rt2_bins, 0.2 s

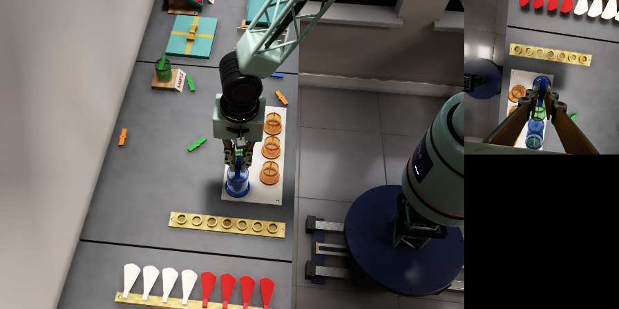R 697 158 960, 0 0 -100, 100 0 0, 17. Base. Camera 650 799 1979, 5 -55 -84, -99 -10 0

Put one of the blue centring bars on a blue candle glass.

0 128 128 118 128 128 128 238 128 128 128
